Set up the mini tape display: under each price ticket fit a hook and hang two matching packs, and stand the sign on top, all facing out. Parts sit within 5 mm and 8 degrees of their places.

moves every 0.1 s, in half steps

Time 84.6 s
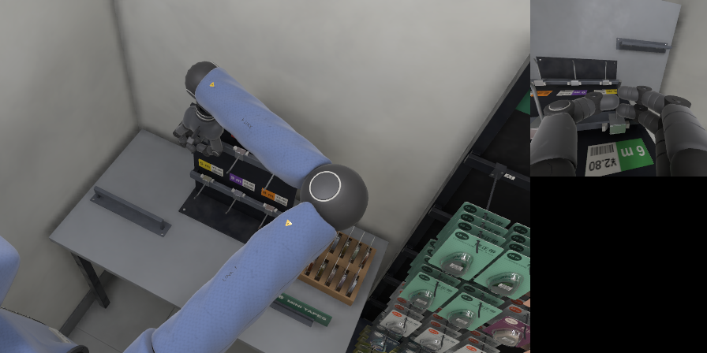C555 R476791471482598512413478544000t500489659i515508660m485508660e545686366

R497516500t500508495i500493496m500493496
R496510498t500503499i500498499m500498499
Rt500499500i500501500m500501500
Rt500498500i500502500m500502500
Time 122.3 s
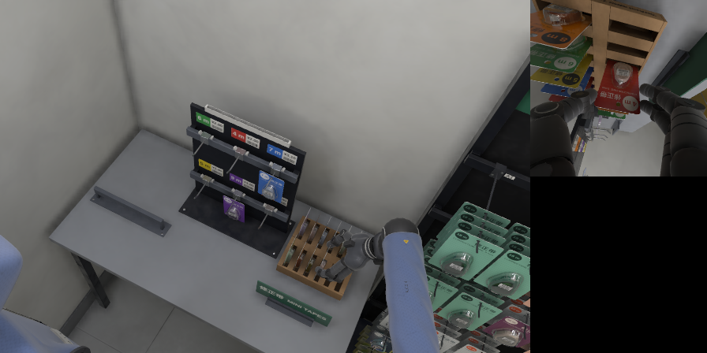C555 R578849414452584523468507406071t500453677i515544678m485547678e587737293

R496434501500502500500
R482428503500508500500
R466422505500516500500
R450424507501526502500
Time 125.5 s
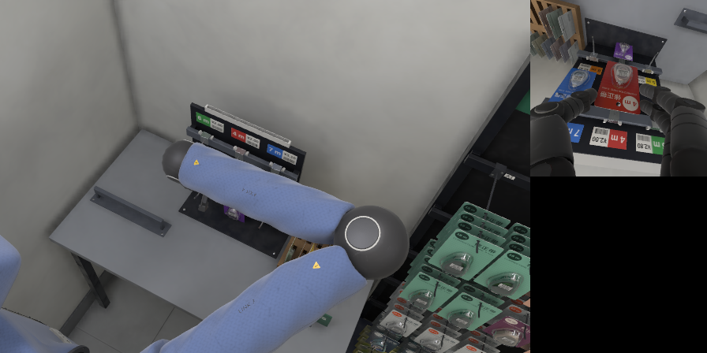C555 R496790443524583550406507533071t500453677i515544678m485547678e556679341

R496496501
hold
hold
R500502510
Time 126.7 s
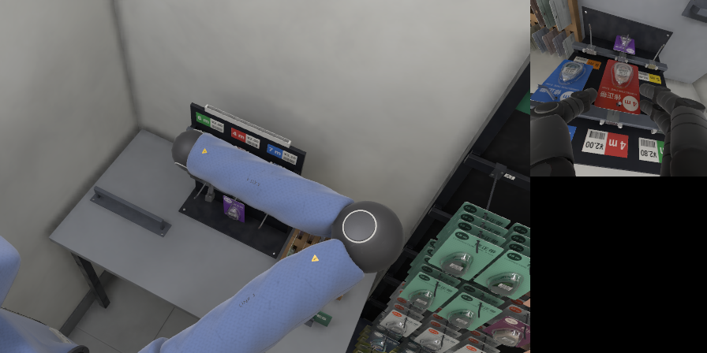C555 R500794453524584550406508532071t500453677i515544678m485547678e556684345

R510496527
R510496527
R510496523t500502500m500497500
R505496514t500501500m500499500
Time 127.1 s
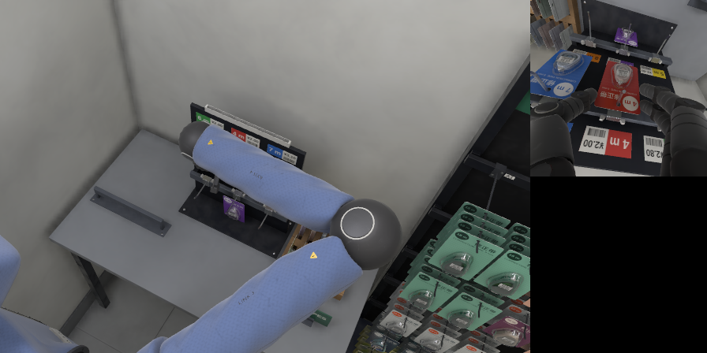C555 R503794459524584549406508532071t500453677i515544678m485547678e556685347

Rt500499500i500501500m500501500
R497498500500500500500t500498500i500503501m500502500
Rt500496500i500504501m500503500
Rt500495500i500505500m500504500
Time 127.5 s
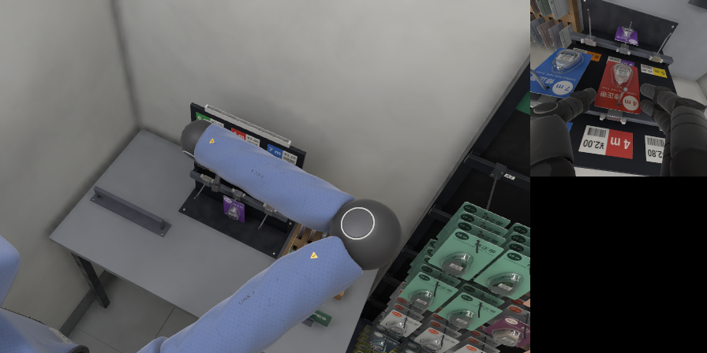C555 R503794459523584549406508532075t500450677i515546678m485550678e556685347

Ri500506500m500504500
Rt500497500
R496496498
Ri500502500
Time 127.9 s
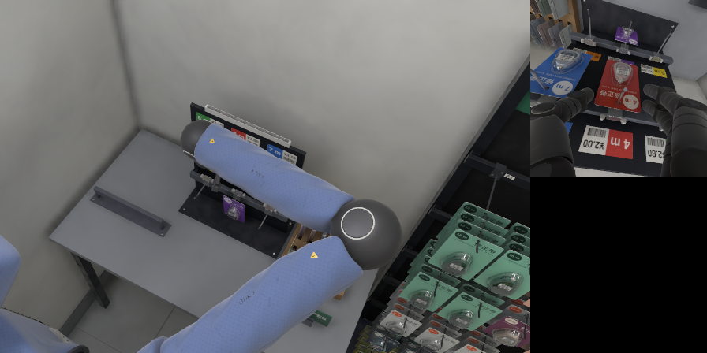C555 R503794459523584549406508532084t500446677i515551678m485553678e556685347

hold
hold
R489494486
R481492467
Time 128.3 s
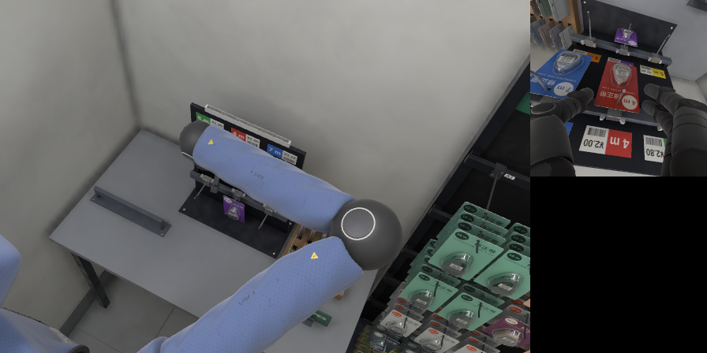C555 R502793457523584549406508532084t500446677i515552678m485553678e556685347

R473490448500498500500e506488475
R473492433500494500500t500498500i500502500m500501500e513490463
R489508426500484500500
R513530428498472501500t500499500e565548409
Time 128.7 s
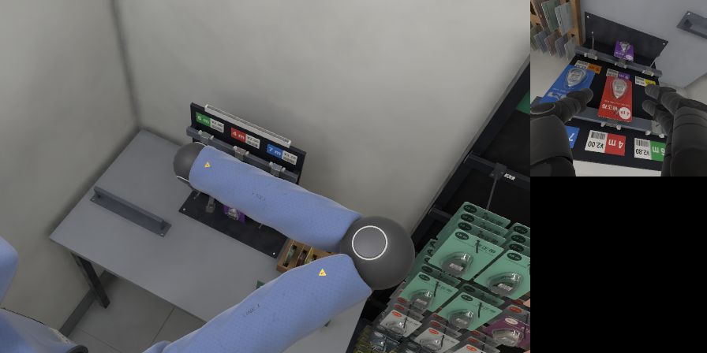C555 R499794442519583552403508523087t500445677i515554678m485554678e560684338

R534542435498468501500e572558389
R543542443498466501500e573574381
R546542451498466501500e572592376
R552540459498466501500e564596372
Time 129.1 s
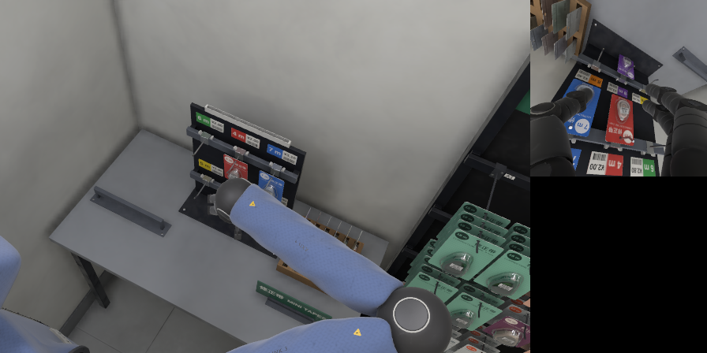C555 R509804431505584554400508498087t500445677i515554678m485554678e575698314

R561542462500466500500e552596369
R571544465500464500500e542594366
R579546469500462500500e531592375
R584544475500462500500e520580393
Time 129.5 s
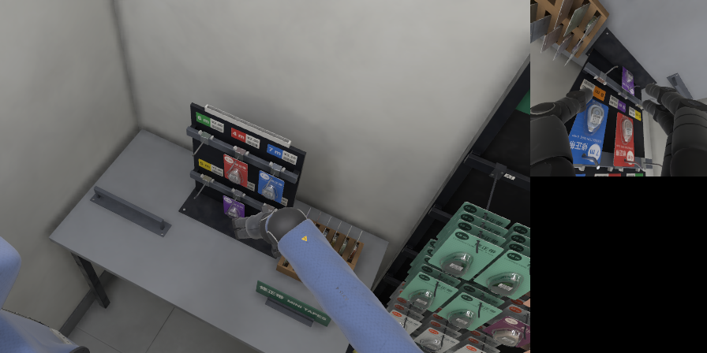C555 R526815423490584553405508471087t500445677i515554678m485554678e584717287

R586542478500462500500e510564416
R587540483500464500500e505548436
R588540487500464500500e503536458
R584538489500462500500e501522482
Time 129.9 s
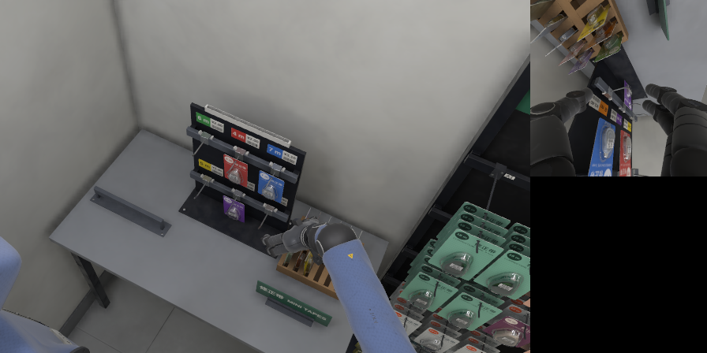C555 R546824420475584548417507445087t500445677i515554678m485554678e585728274

R580534493502462499500e504524495
R575530497500464497500e505530514
R568530497499464498500e506526531
R559528499499464498500
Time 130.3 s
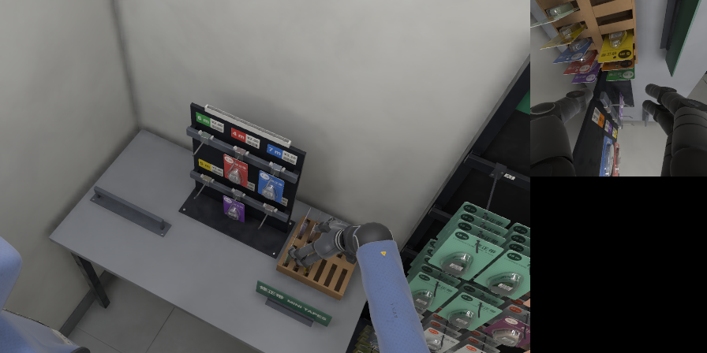C555 R562832418462584539436507423087t500445677i515554678m485554678e586733276

R548522501500464497500
R540518500500464497500
R527514500499466498500e501498559
R516512501499468498500e501508559
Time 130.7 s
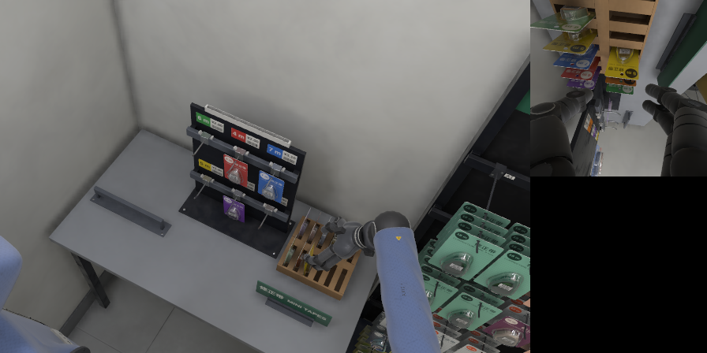C555 R570837418453584528459508409087t500445677i515554678m485554678e587732287

R504516499499478498500e501506544
R500524500500488500500e500504530
R497524500
R497516500
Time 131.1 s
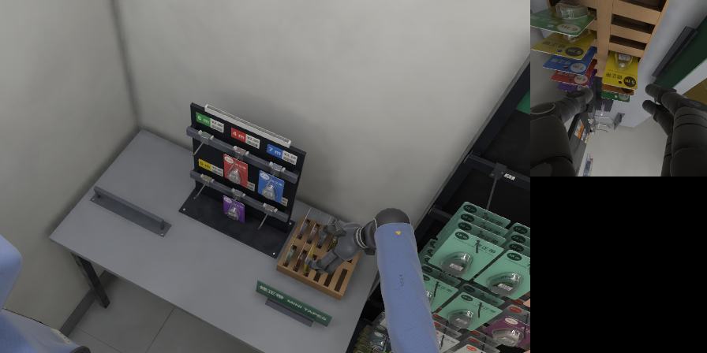C555 R570842418451584524467507406087t500445677i515554678m485554678e587733293

R497504500
hold
R497498500
hold
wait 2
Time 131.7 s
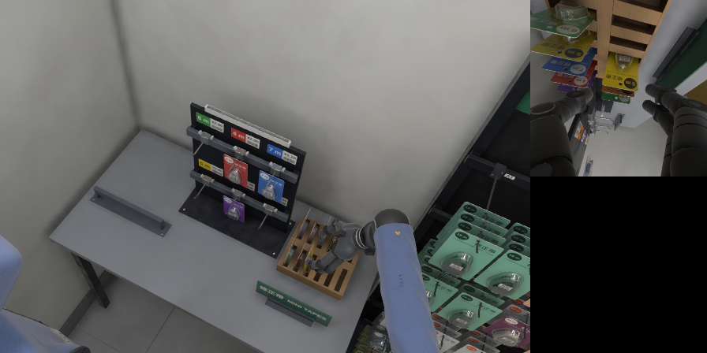C555 R570843418451584524467507406087t500445677i515554678m485554678e587733294

R494502499499500496500
R490510503497498492500
R485518506493498488500
R483524508494498485500
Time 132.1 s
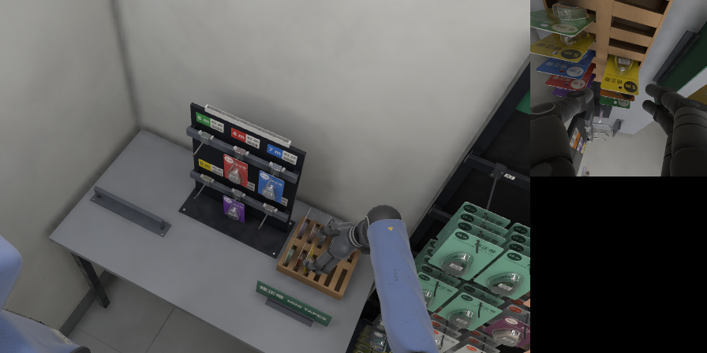C555 R569847419457588520468507405087t500445677i515554678m485554678e586733297

R486530505495498486500
R491532502496498491500
R496530501
R499522498
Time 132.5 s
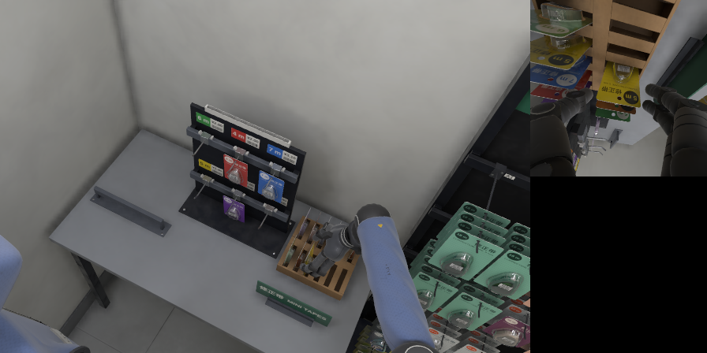C555 R567853420461590518470506405087t500445677i515554678m485554678e586734301

R499514498
R499508498
R497502500
R497498500
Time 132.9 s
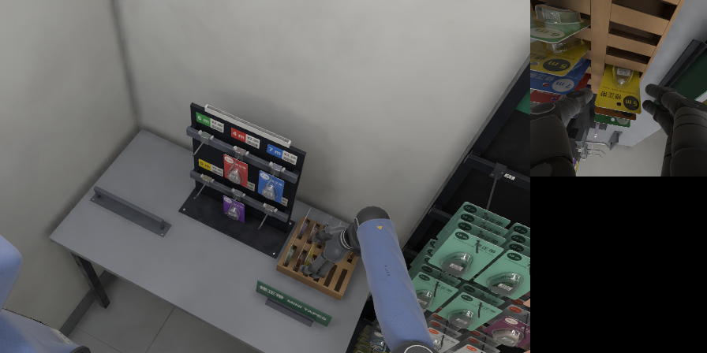C555 R568856420461590518470506405087t500445677i515554678m485554678e586735302

R497498500
hold
hold
hold
R498496497499502498500
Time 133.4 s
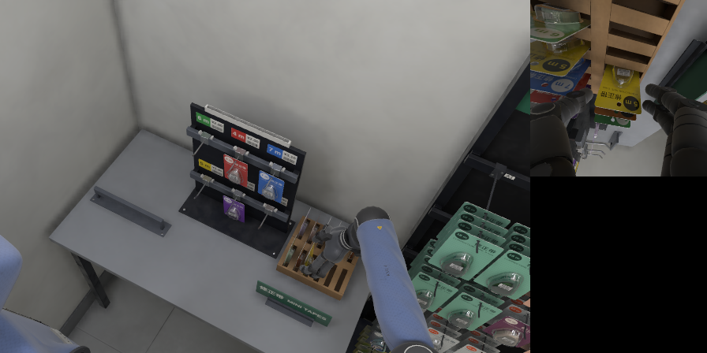C555 R568856420461590518470506405087t500445677i515554678m485554678e586735302

R498496497499504498500t500504500i500496500m500496500
Rt500505500i500495500m500495500
Rm500495500
Rt500505500i500495500m500495500
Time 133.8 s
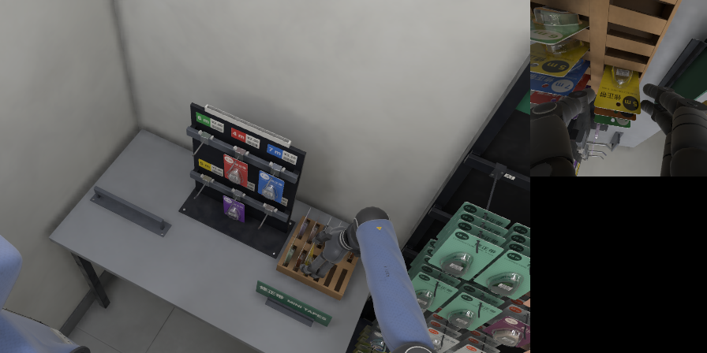C555 R568856420462591518468506405078t500449677i515550678m485549678e586735301

Rt500505498i500495498m500495498
Rt500503500i500498500m500498500
Rt500502500i500499500m500498500
Rt500505499i500497500m500495499
Rt500505499m500494499
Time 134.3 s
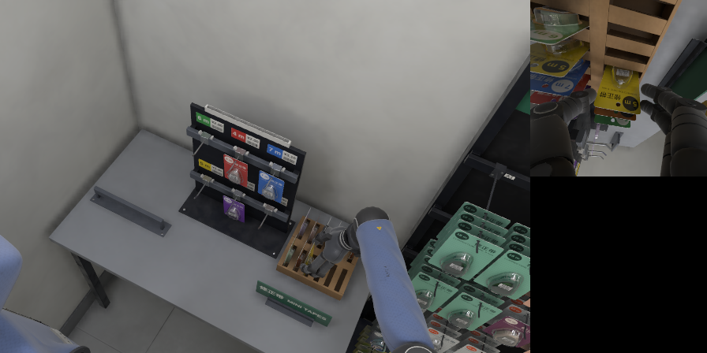C555 R568856420462591518468506405072t500452676i515546678m485548677e586735302

hold
Rt500503500
R497494500
R496486498
R498474497
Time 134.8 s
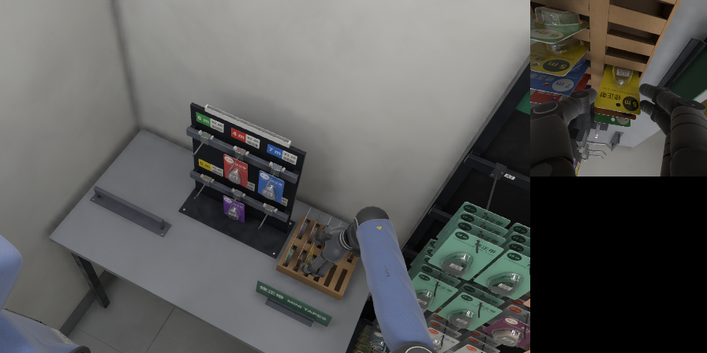C555 R568855419462591518468506405070t500453676i515543677m485547677e586735301

R499458498e497482500
R497446500
R496438501
R498436497500502500500
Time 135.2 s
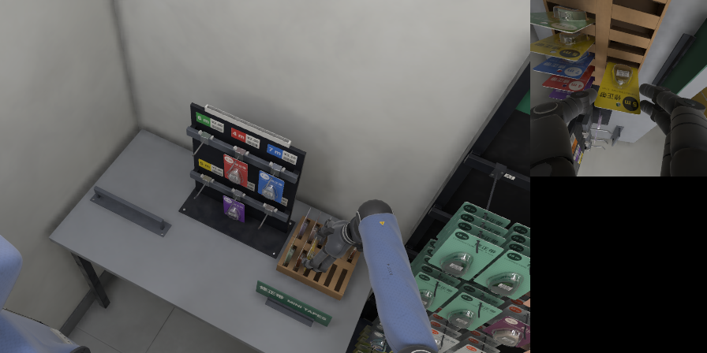C555 R568845419462591518468506405070t500453676i515543677m485547677e586730299

R497428492500510500500
R495422486501518502500
R487426482503526500500e500492443
R481436482503532500500
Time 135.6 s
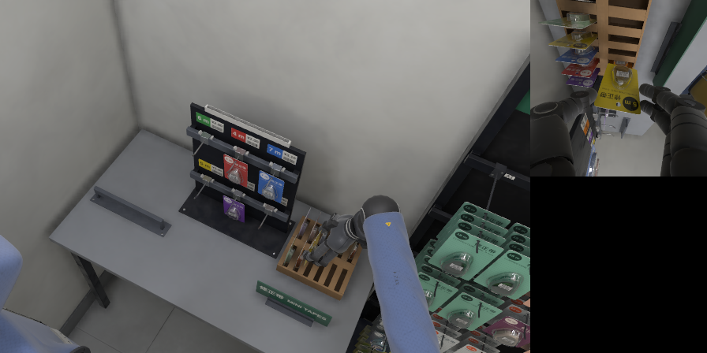C555 R567829417465590524456507411070t500453676i515543677m485547677e586727288

R469448486504536502500
R460460490502536503500
R452470496502534503500
R442480503504536502500
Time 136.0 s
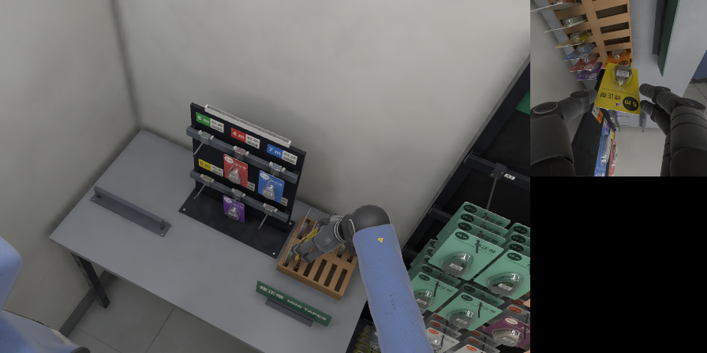C555 R559820415472589535433508426070t500453676i515543677m485547677e586730276

R432488506504536502500e500508480
R424496509504536502500e499500498
R416504515504536502500
R411510521504534502500
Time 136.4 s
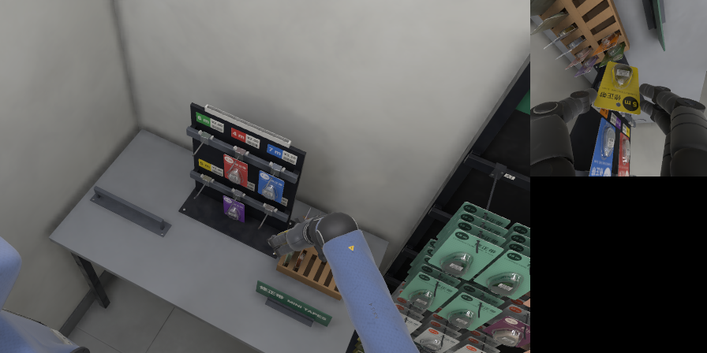C555 R544820418483588544415509448070t500453676i515543677m485547677e586730276

R406516525504536502500
R403522527504536502500e501488572
R400526530504534502500e496482595
R402528533503532500500e492482613
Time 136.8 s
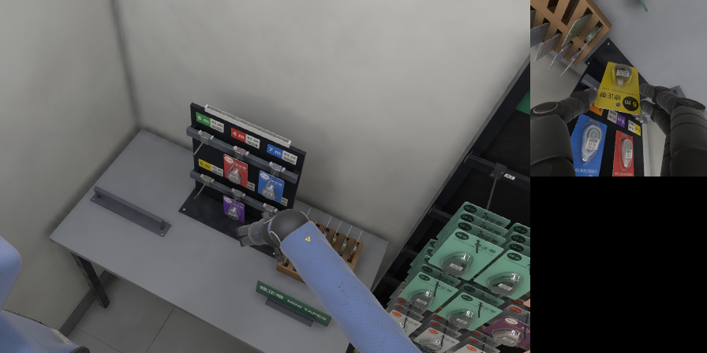C555 R523825424495587550404509473070t500453676i515543677m485547677e586726294

R405528533503530500500e484486626
R409528535503528500500e478496634
R412526533503528500500e472502636
R419524533503526500500e462498633
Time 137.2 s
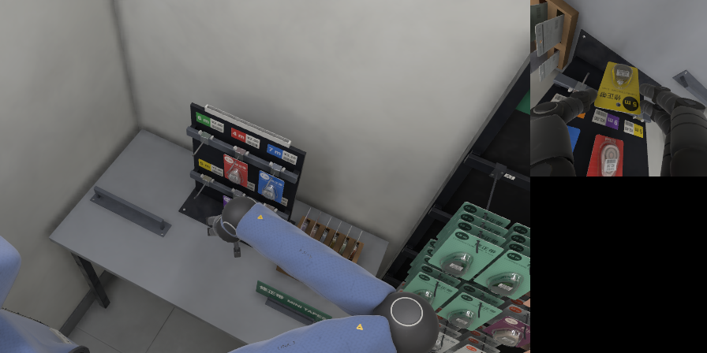C555 R506831432504586551401509493070t500453676i515543677m485547677e580724326

R424524535503524500500e450490634
R424524535503524500500e438488638
R426522535503522500500e429492633
R426522538503522500500e419496633
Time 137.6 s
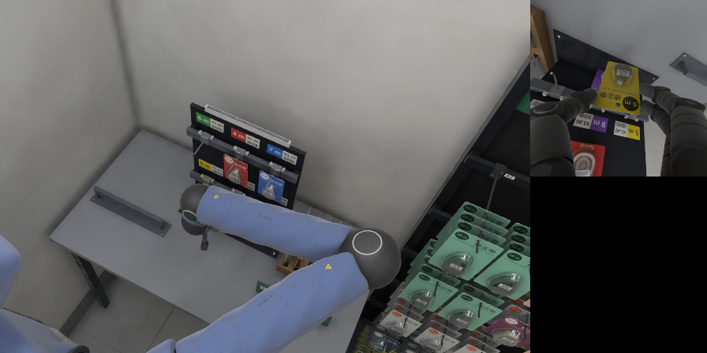C555 R487838441514585551401508514070t500453676i515543677m485547677e566720357

R429522538503522500500e413500625
R431522539502522499500e412502616
R435522541502520499500e414508602
R451518539503516500500e428498574
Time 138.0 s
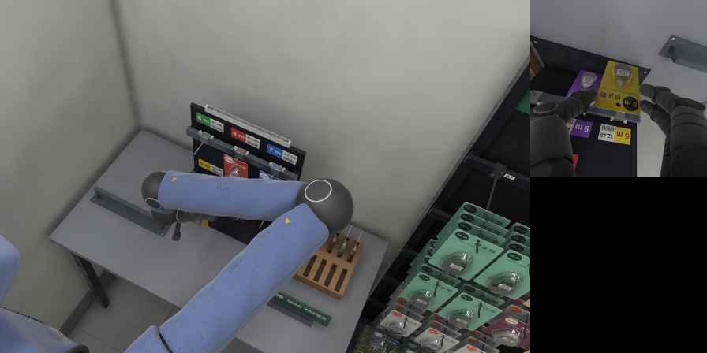C555 R472843450522584550405507530070t500453676i515543677m485547677e546720384

R480514533e457492537
R498508524500502500500
R502504513
R500502507500500500500
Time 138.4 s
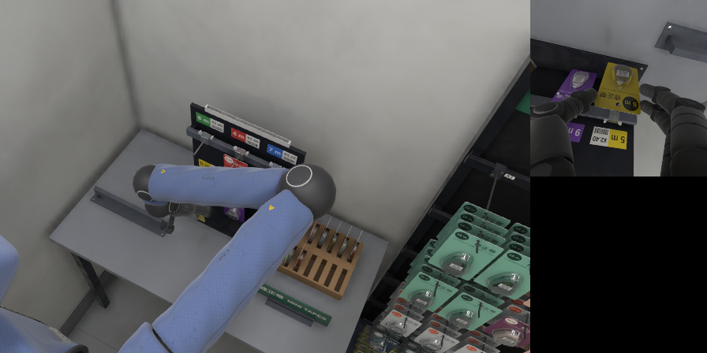C555 R470846455524584549406507534070t500453676i515543677m485547677e540719389

hold
hold
hold
hold
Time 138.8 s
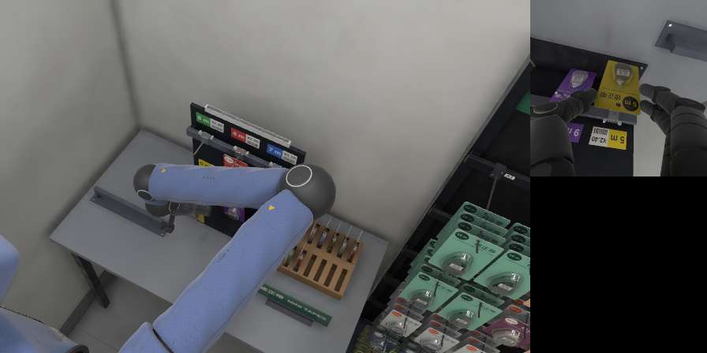C555 R470846456524584549406507534070t500453676i515543677m485547677e540719389

hold
hold
hold
hold
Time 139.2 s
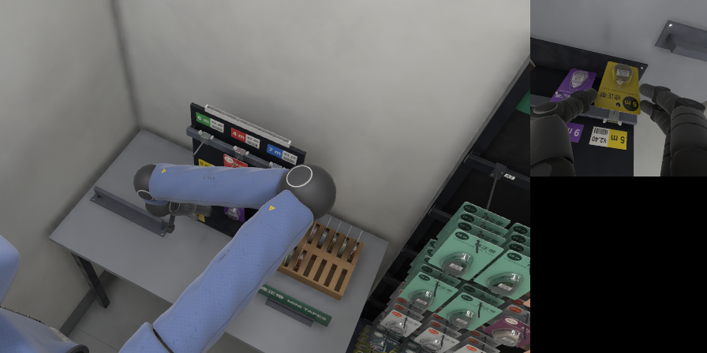C555 R470846456524584549406507534070t500453676i515543677m485547677e540719389

hold
R500504510
R503510520
R504510522
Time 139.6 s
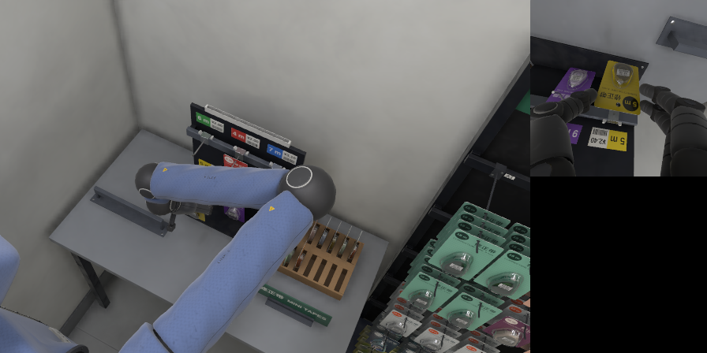C555 R471847458524584549406507534070t500453676i515543677m485547677e540721389

R504508519
R506508518
R508508517
R508504521
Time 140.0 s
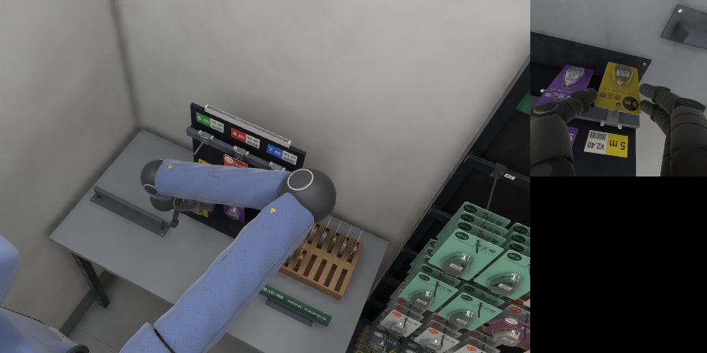C555 R473850463524584549406507534070t500453676i515543677m485547677e541723389

R511502524
R512498526e508506494
R512496529e506504495
R510496527e508506494
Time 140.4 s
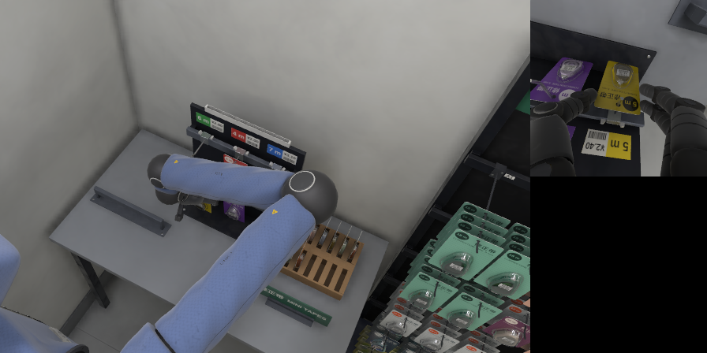C555 R476851469524584549406507534070t500453676i515543677m485547677e542724389

R511496524m500496500e508508494
R507496512t500501500m500499500e506506495
Rt500499501i500501501m500501501
R497498500t500498501i500503501m500502501
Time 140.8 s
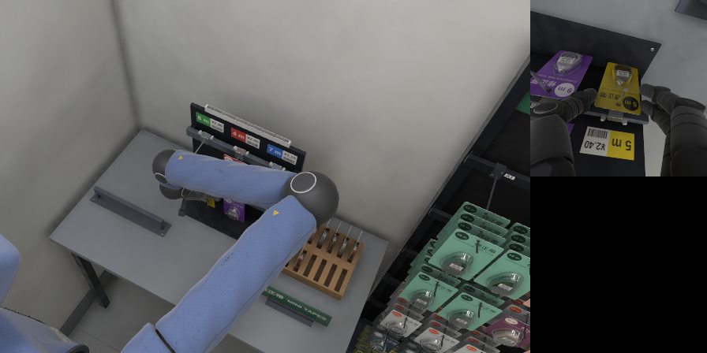C555 R478850472524584549406507534071t500452676i515543677m485548677e542724388

Rt500496501i500504501m500503501
Rt500496500i500505500m500504500
Rt500495500i500506500m500504500
Ri500505500
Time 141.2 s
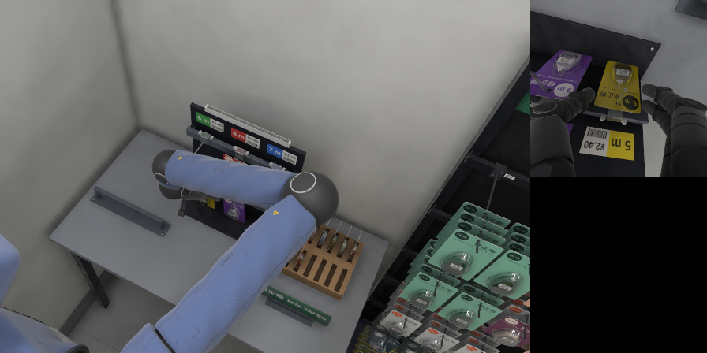C555 R478851472524584549406507534081t500448677i515549678m485552678e542725388

Ri500504500m500501500
hold
hold
hold
R490494483
